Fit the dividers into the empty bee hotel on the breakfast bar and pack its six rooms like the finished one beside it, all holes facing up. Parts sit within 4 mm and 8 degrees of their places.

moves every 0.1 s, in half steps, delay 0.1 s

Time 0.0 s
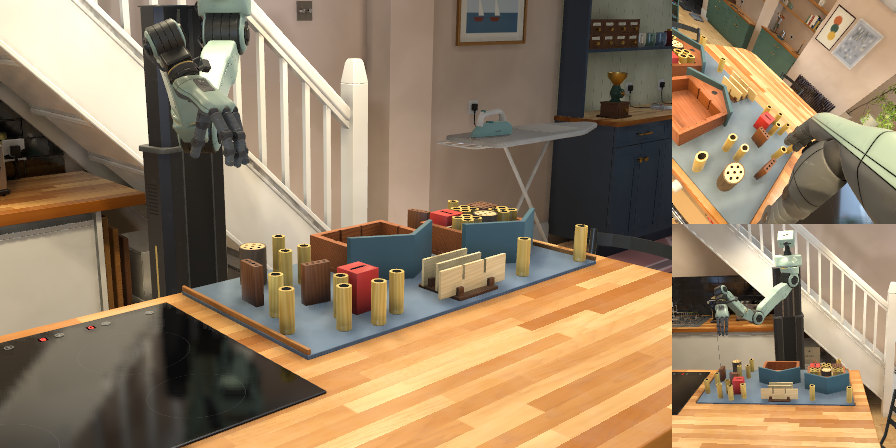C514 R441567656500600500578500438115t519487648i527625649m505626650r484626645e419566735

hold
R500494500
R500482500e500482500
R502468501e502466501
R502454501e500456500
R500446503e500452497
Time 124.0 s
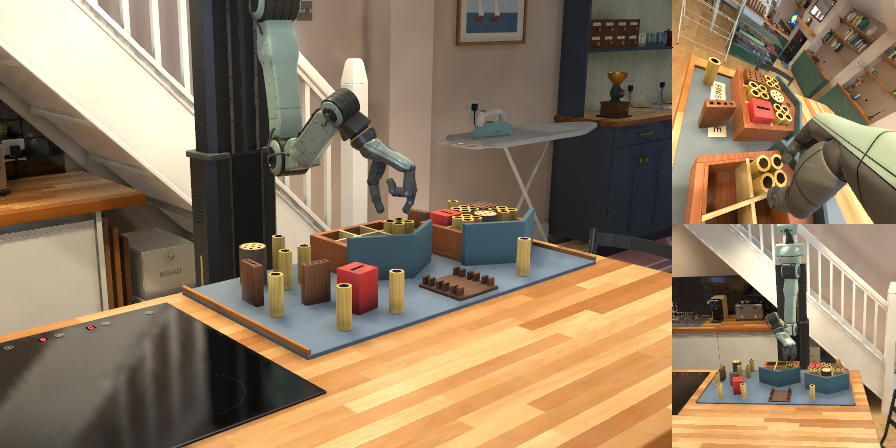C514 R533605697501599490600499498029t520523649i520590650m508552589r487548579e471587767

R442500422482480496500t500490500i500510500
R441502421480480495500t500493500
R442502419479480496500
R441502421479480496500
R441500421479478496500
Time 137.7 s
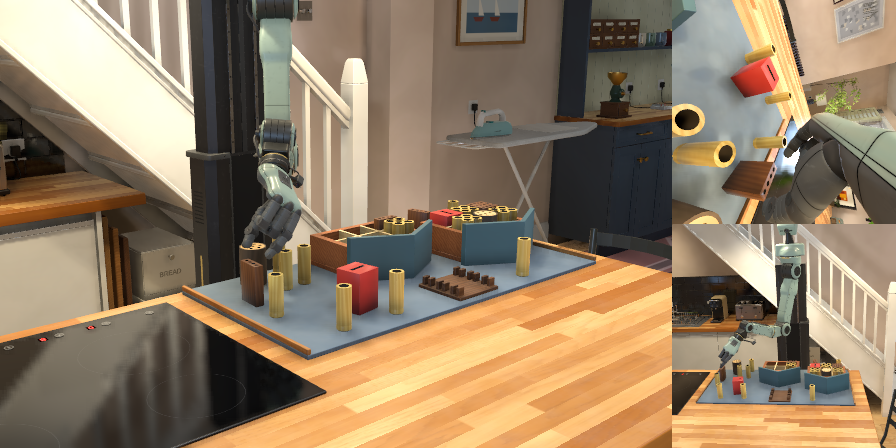C514 R464610631452581466558500418042t520514648i520598650m508552589r487549579e465585756

R490526494t500501500i500499500
R490528494r500500501
R493524493
R494520494
R495516497
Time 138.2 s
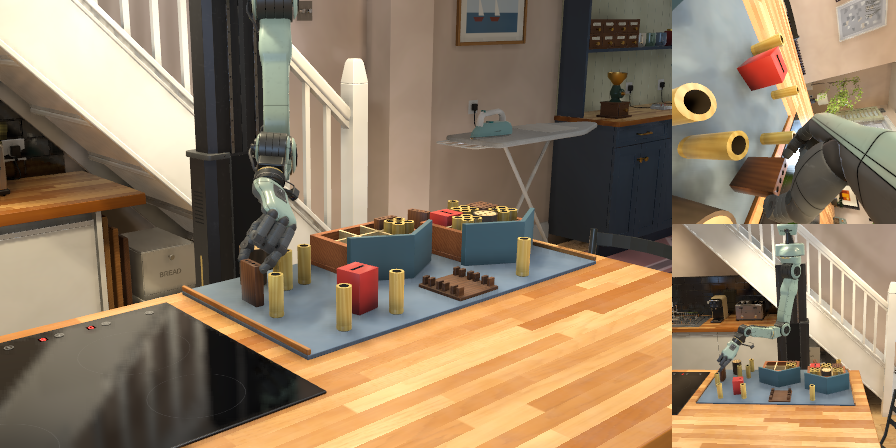C514 R461617630452581466558500418041t520515648i520598650m508552590r487548580e464585756

hold
hold
R500500500
Rt500503500i500497500
Rt500505500i500495500
Ri500495500
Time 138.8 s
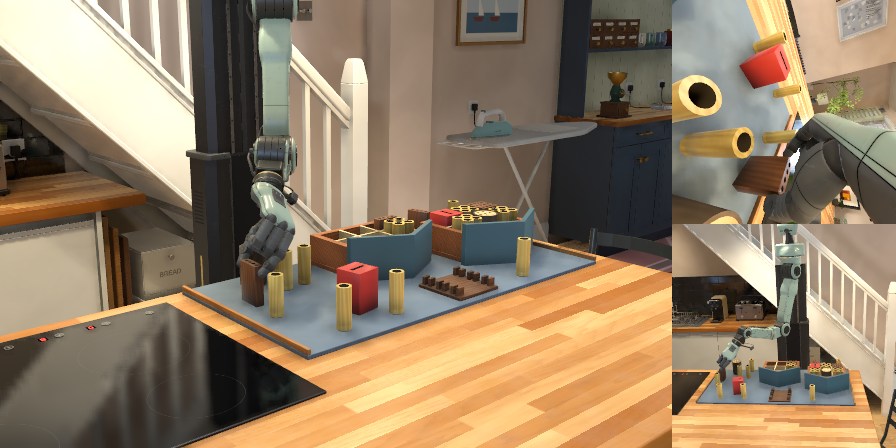C514 R461618629452581466558500418037t520517648i520595650m508552590r487548580e464585756

Rt500504500i500495500
Rt499500500i500499500
Rt500504500i500496500m500500498r500500498
R500494500m500499496r500500496
R500484500t501506500i500495500
R500466500501496498500m500500496r500500496
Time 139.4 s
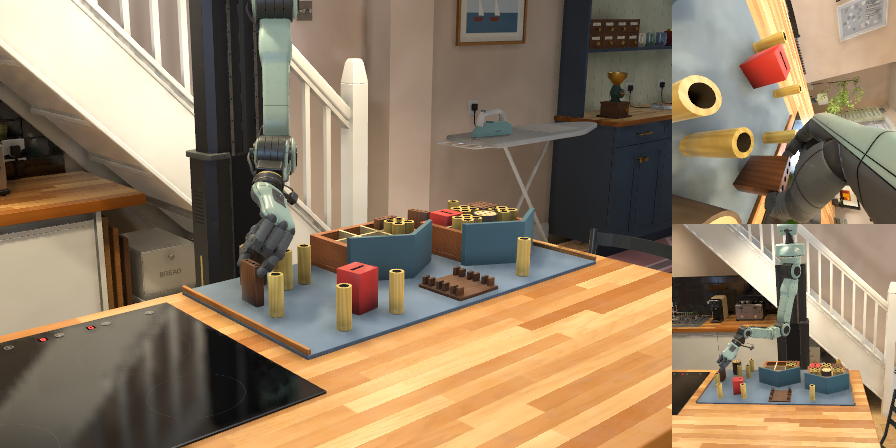C514 R461618629452581466558500418034t519519649i519593650m508551587r487549577e464585756

R501444503501490498500i500494499m500500496r500500497
R505426510500482500500i501494499r500500497
R514414523500474500500m500500497r500501497
R524416538500468500500
R535430554500464500500m500501498r500501498
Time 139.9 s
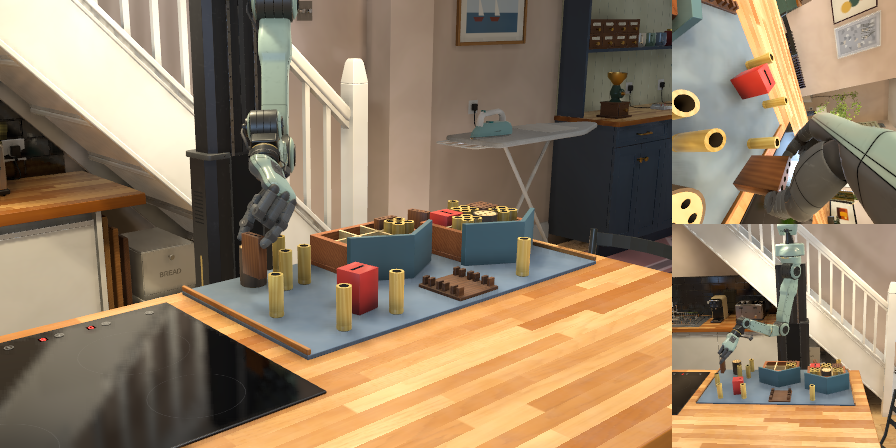C514 R464597634460581456573500432034t520519649i520592650m508552581r487549572e463584754

R545452565503464499500
R550470571503464499500
R552488572500464500500
R552498572500464500500
R552502572503464499500
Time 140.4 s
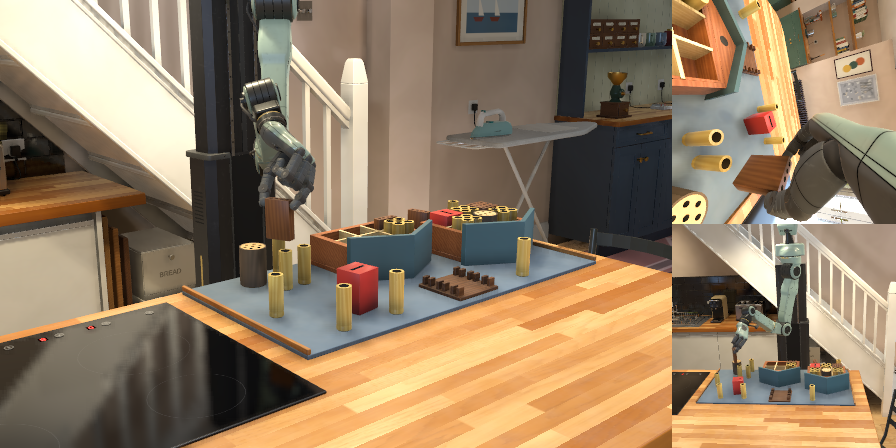C514 R477589650474580446590500457034t520519649i520592650m508552580r487550571e463587764

R551502569503464499500
R550502568503464499500
R550502568503464499500
R550502568503464499500
R550502568501464498500
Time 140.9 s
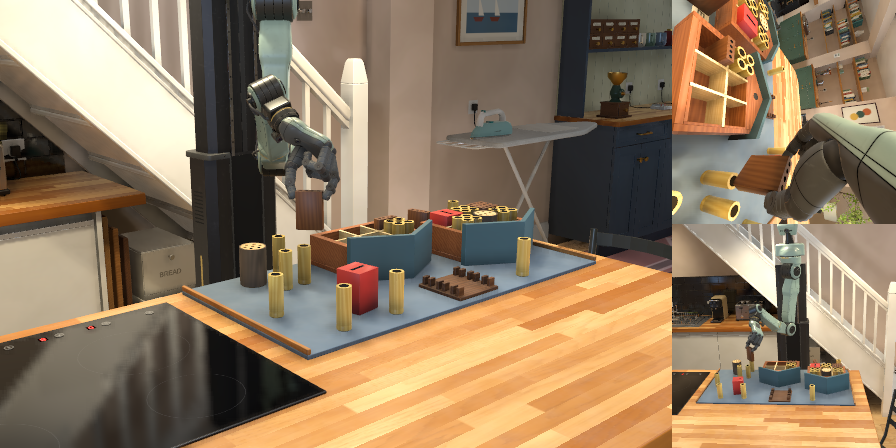C514 R493589671496580441600500493034t520519649i520592650m508552580r487550571e463588774

R550502568503464499500
R550502568503464499500
R551502569503462499500
R553502570501462498500
R554502573501464498500
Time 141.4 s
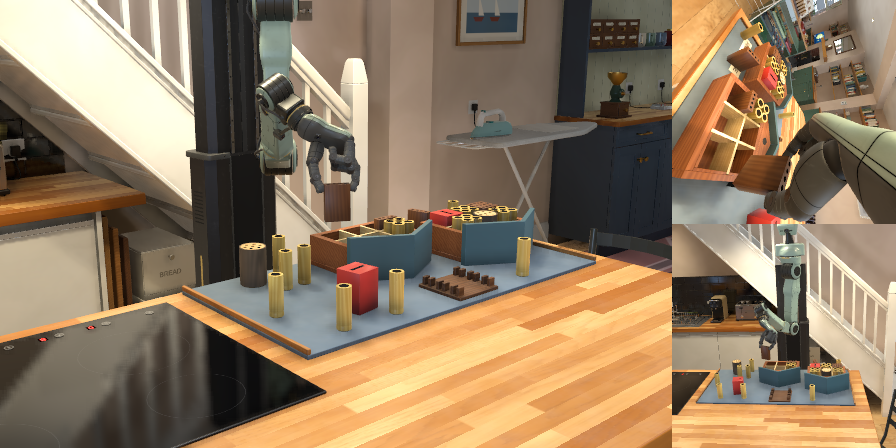C514 R506589688514580442597501524034t520519649i520592650m508552580r487550571e463589780

R554502576503464499500
R557502575503464499500
R557502575503466499500
R551502566503470499500
R542502554501476498500
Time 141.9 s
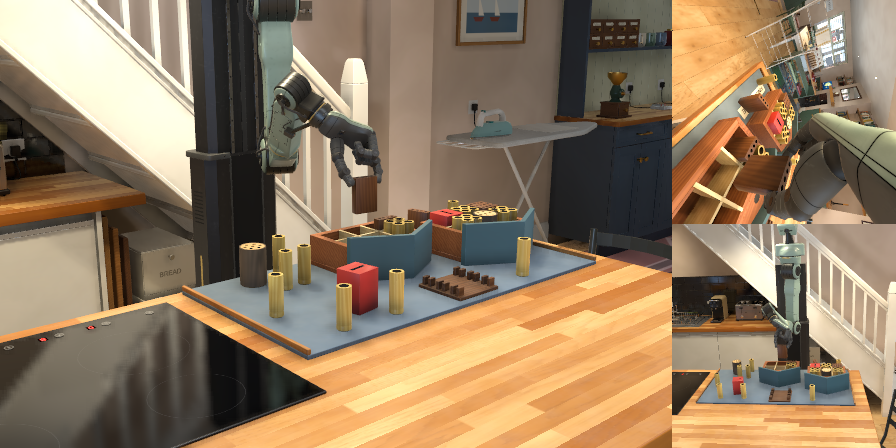C514 R523589710532581451583501556034t520519649i520592650m508552580r487550571e463589785

R528506538501484498500t499506499m500501499
R515512521503490499500
R506512509502494501500
R503508502500496500500
hold
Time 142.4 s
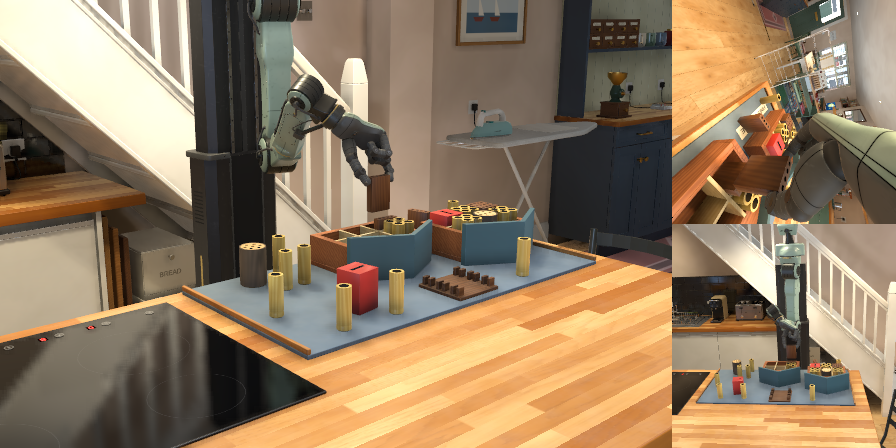C514 R527591716537581454578501563034t519519649i520592650m508553580r487550571e462589787

hold
R499500502
hold
hold
R500506500
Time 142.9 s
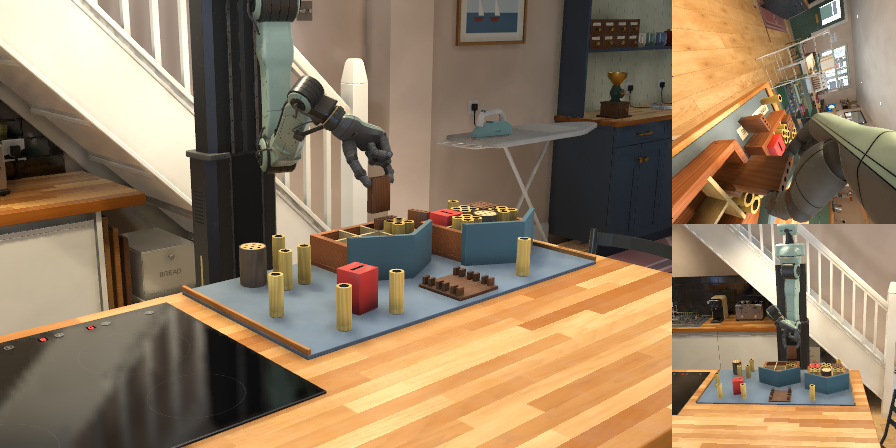C514 R527592716537581454577500563034t519519649i520592650m508553580r487550571e462589788

R500512500502502501500
R500520500
R500524500
R500524500
R498524499
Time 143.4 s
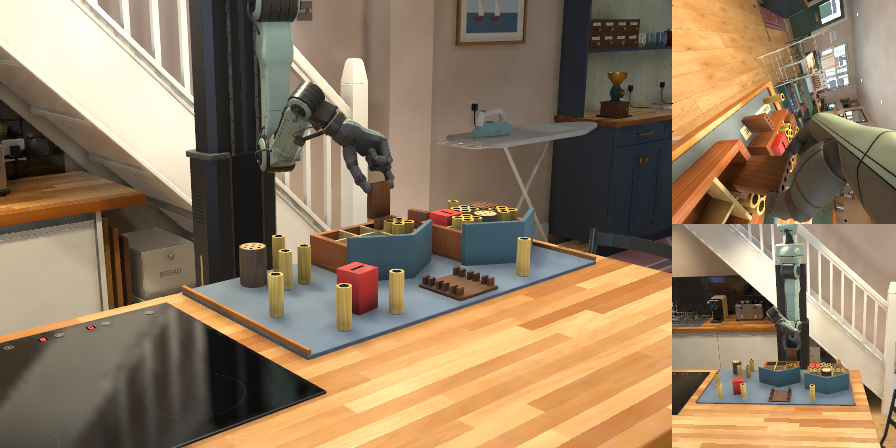C514 R527596716536581455578500563034t519519649i520592650m508553580r487550571e461589790

R498522499
R500518500
R500514500
R500512500
hold
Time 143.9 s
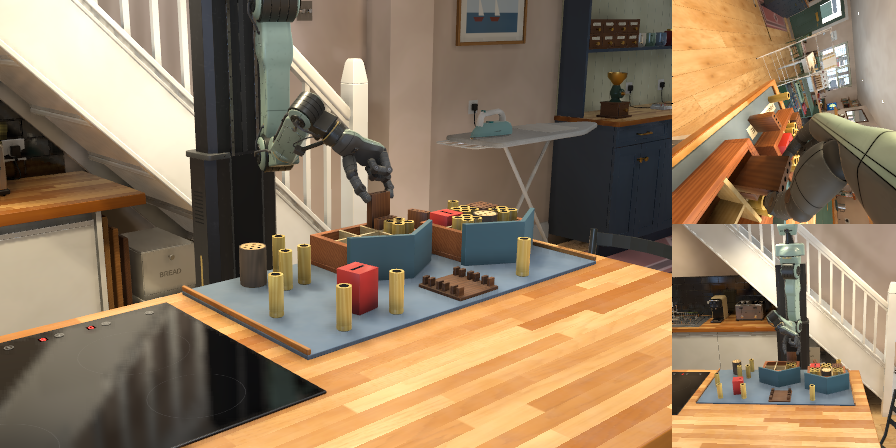C514 R527602715536581455578500563034t519519649i520592650m508553580r487550571e460589793

R500502500
Rt501505500
hold
hold
R503508499
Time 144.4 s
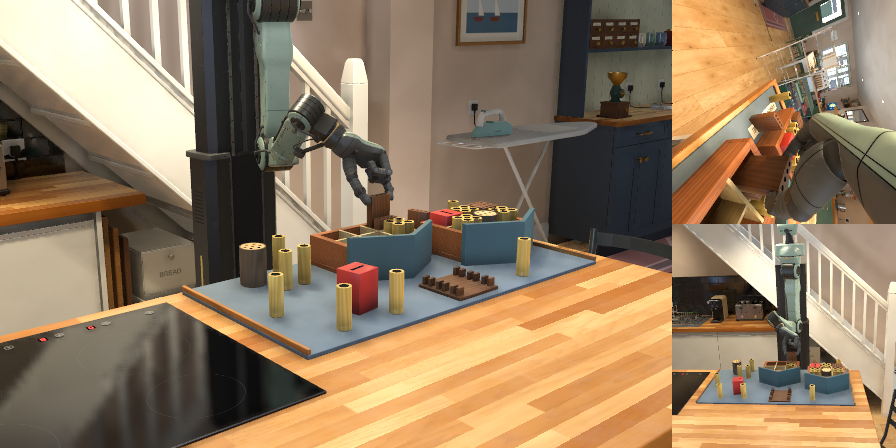C514 R527602715536581455578500563035t520519649i520592650m508553580r487550571e460589793

R504518498
R503528495
R503534495
R501538498
R500538500
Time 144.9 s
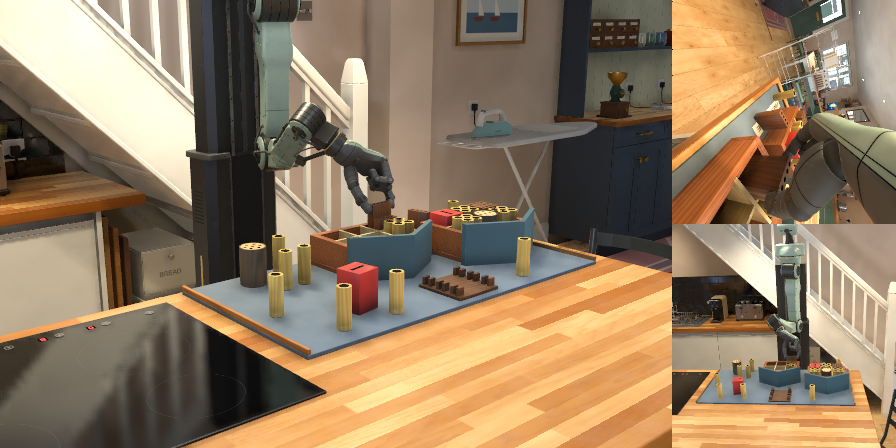C514 R528610714536581455578500563035t520519649i520592650m508553580r487550571e460589795

R500530500
R500518500
R500510500
hold
R500502500
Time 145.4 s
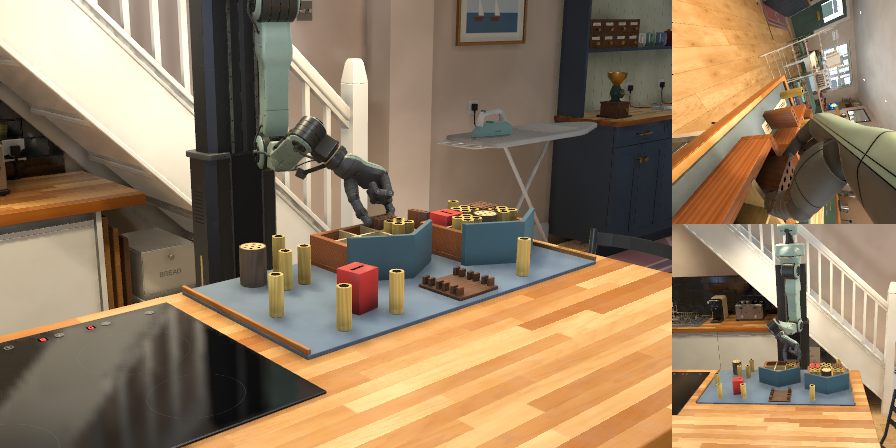C514 R528615714536581454578500563035t520519649i520592650m508553580r487550571e459588796

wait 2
Ri500497500
Rt500502500i500499500
Rt500499500i500501500
hold
Rt500499500
R500500500t500498500i500501500
R500498500
R500488500i500501500
R500476500m500500503r500499502
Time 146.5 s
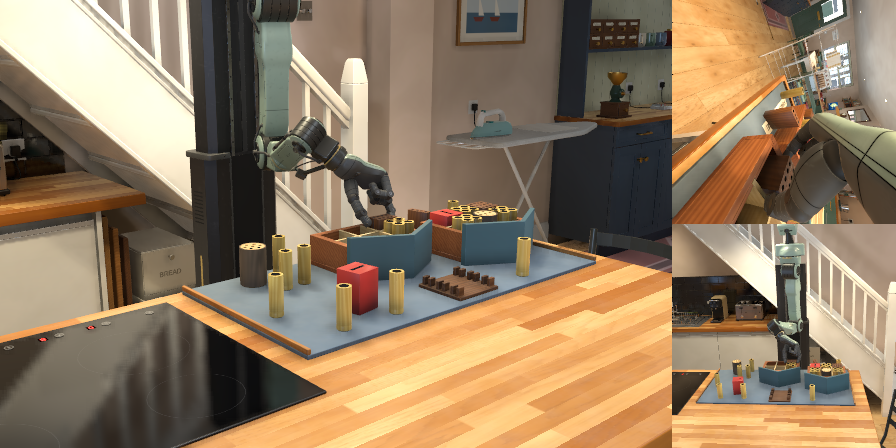C514 R528614714536581455578500563039t519516649i519595650m508553580r487550571e459588796

R502462504500498500500i500501500m500499506r500499505
R510454511502496501500t500502500i500498500m500499509r500499508
R523466524503494502500t500506500i500495500
R534482540503490502500t500509500i500491500m500500504
R548492555503488502500t500511500i500490500
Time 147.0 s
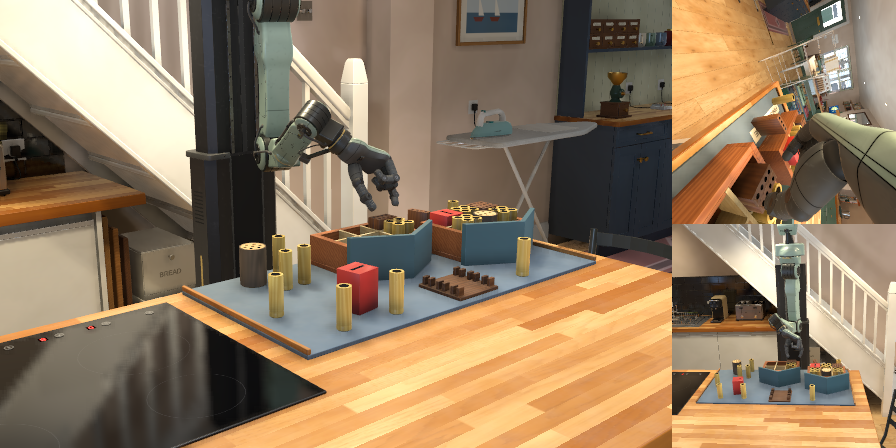C514 R532606720537582457575500566031t519521649i519590650m508552589r487549579e459589793

R559498569504486505500t500502500i500497500
R564498575506484506500t501506499i501494499m500500497r500500498
R564500572507484504500t500501500i500498500m500501500r500500501
R553502559506488501500t500499500i500501500r500500501
R538504545504490500500t500502500i500498500m500500501r500500501
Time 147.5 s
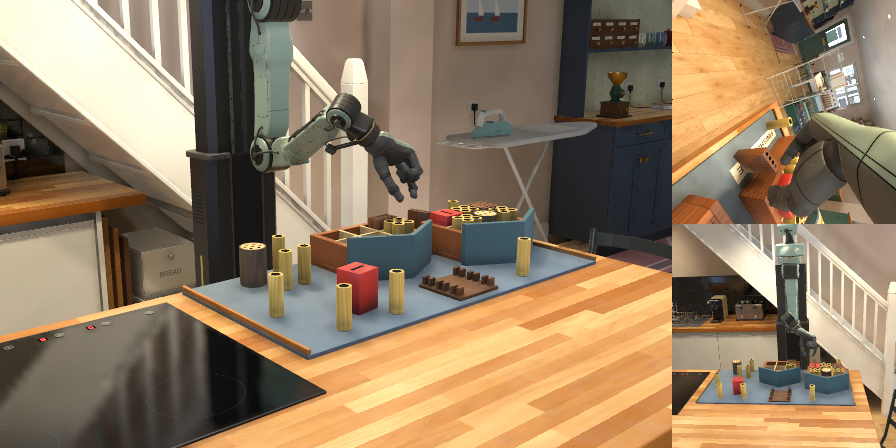C514 R550606740538586466565501576023t520527649i520585650m508553589r487549580e458589791

R521510527t500501500i500499500m500500501
R509514512503496499500t500502500i500499500
R502512504t500506499i500496499m500500499r500500498
R502508501t500501500i499500500m500500501r500499500
Rt500504499i500497499m500500499r500500499
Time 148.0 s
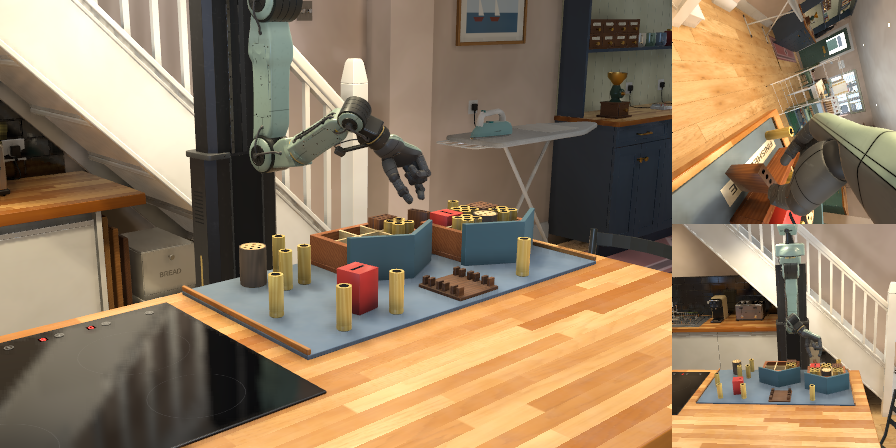C514 R552608743539587468563500577016t520532648i520582649m508552589r487548579e458589791

Rt500498501i500502501m500500501r500500501
Ri500501501
hold
Rt500502500i500499500
R502508497
R505516496t500506499i500495499m500500499r500500499
R507522497t500502500i500498500m500500501r500500501
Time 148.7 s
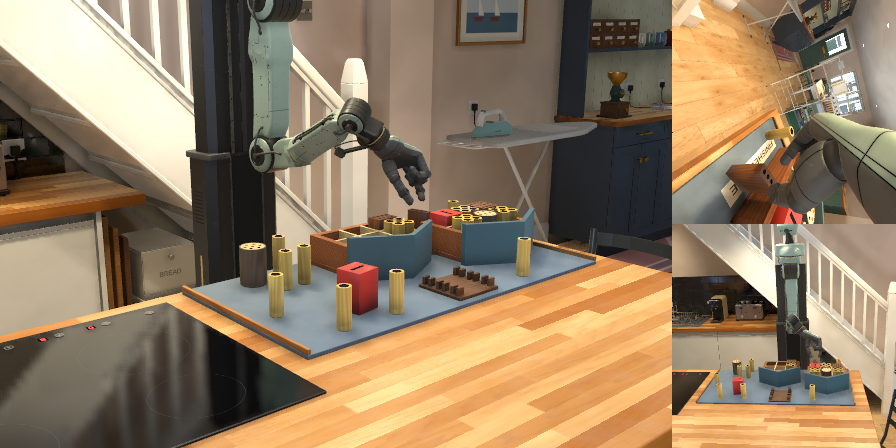C514 R552610742539587469563500577017t520532649i520583650m508552589r487548579e458589791

R508526495t500501500i500499500m500500501r500500501
R506528494t500504499i500496499m500500498r500500498
R505526496t500500499i500499500m500501500r500500499
R504520498t500499500i500499500r500500501
R504514498r500500501
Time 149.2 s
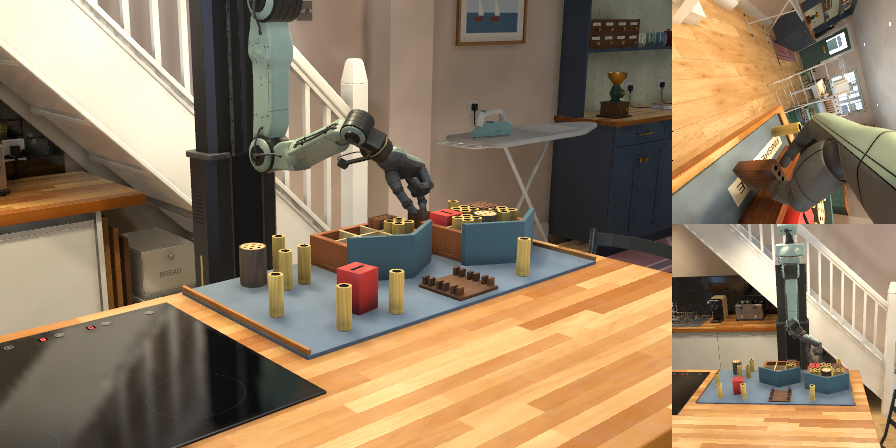C514 R554617741539587469563500577011t520535648i520579650m508552589r487548579e458589791

R501508498r500500501
Rt500499500
hold
Rt500501500
Rt500504500i500496500
hold
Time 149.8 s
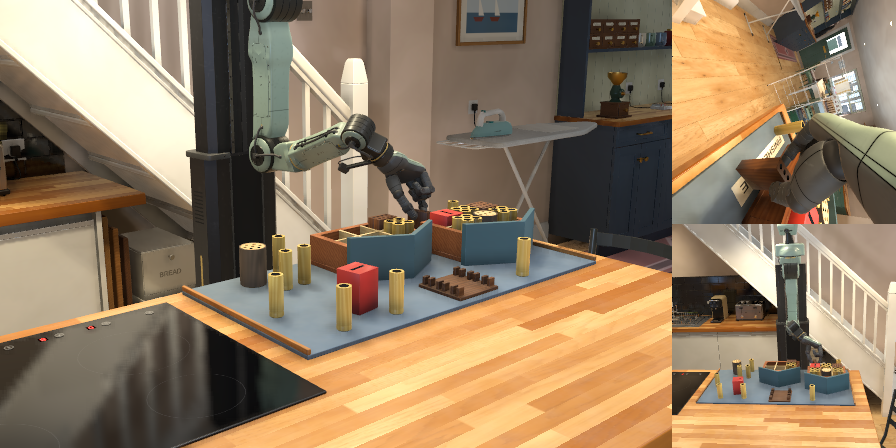C514 R554618741539587468563500577011t520535648i521578650m508553589r487548580e457589791

Rt500504500i501496500
Rt500504500i501496500
Ri501496500
Rt500499500i500498500
Rt500503499i500497499m500499499r500500499
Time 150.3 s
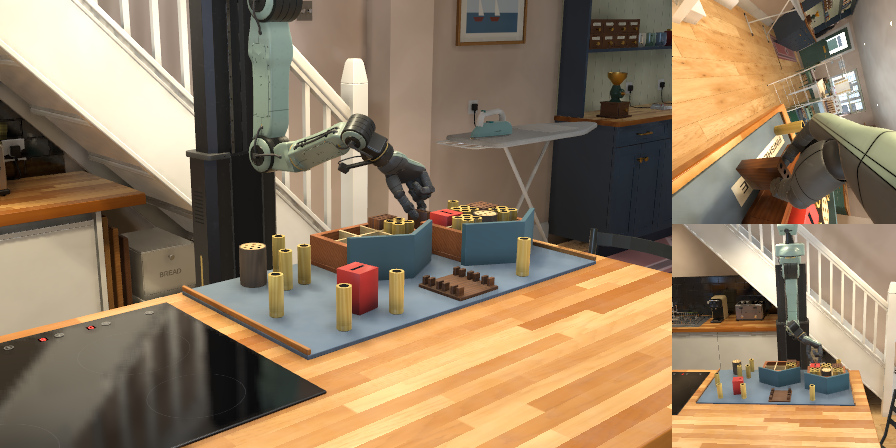C514 R554618741539587468563500577007t520537649i521574650m508553590r487548580e457589791

Rt500505499i500496499m500499496r500500496
Rt500506499
Rm500500496r500500496
Ri501495499m500500496r500500497
Rm500500496r500500497
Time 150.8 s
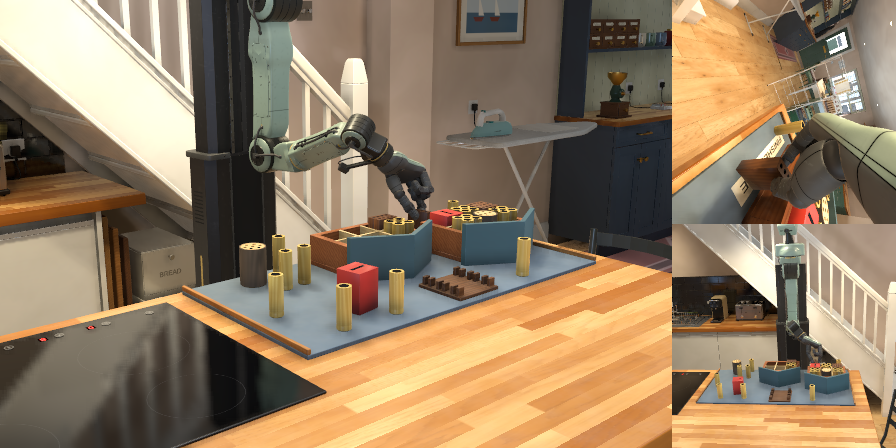C514 R554618741539587468563500577005t519539649i521574650m508552584r487548575e457589791

Rm500500497r500501497
R501492498
R500486500500502500500m500501498r500501498
R502488501500508500500
R501492503500514500500
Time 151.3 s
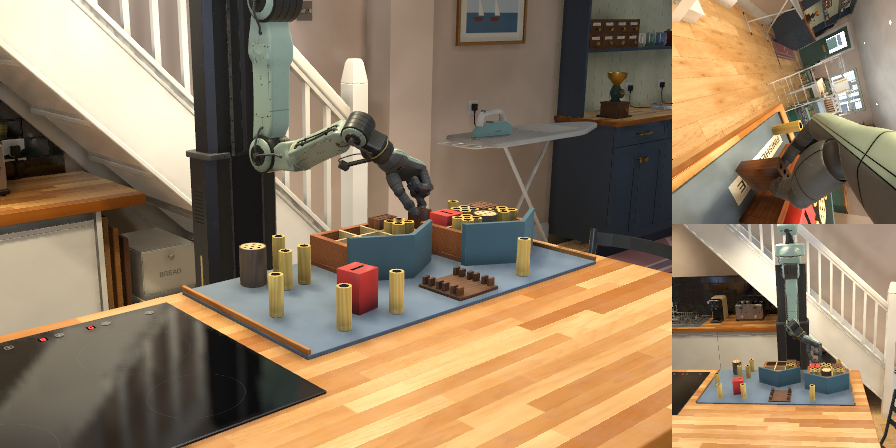C514 R554616741538587468565500576005t519539649i521573650m508553580r487550571e457589791

R502492501500516500500
R502492501500516500500
R500494500498516499500
R499496502498516499500
R501496503500516500500
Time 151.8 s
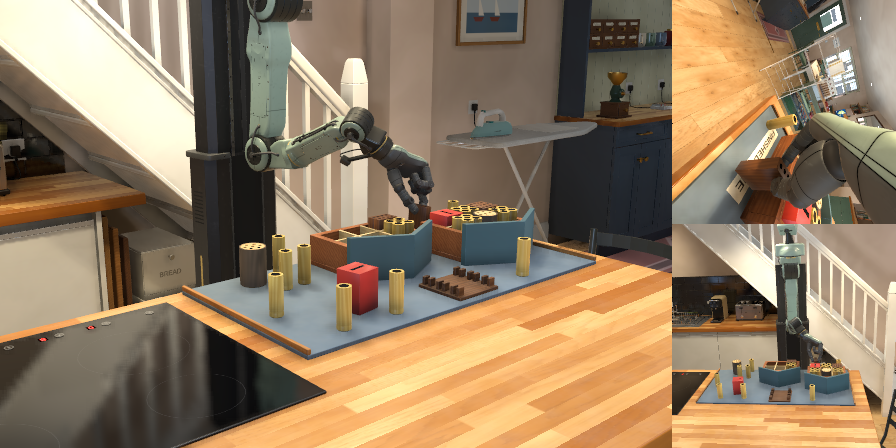C514 R554614741532587461577500563005t519539649i521573650m508553580r487550571e454588794

R502494501500516500500
R502494501500516500500
R502496501500516500500
R500496500498516499500
R502494501498514499500
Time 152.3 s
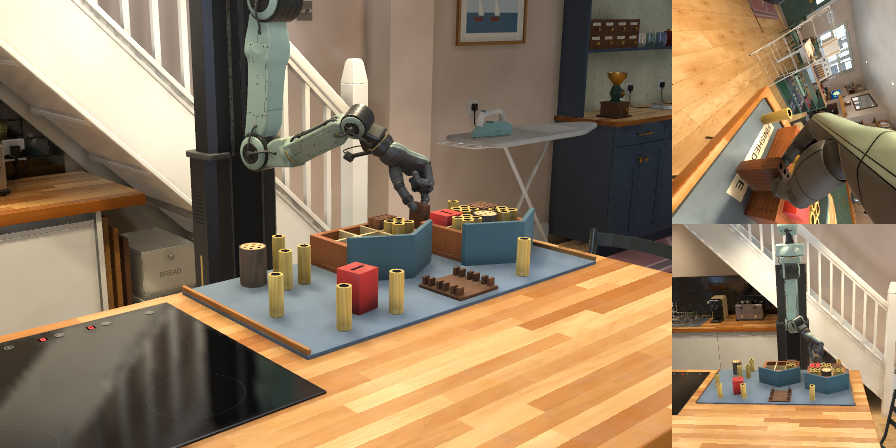C514 R554613741526586457586500552005t519539649i521573650m508553580r487550571e451588795

R502494501500514500500
R501496503500516500500
R502496501500516500500
R502496501500516500500
R502494501501516498500
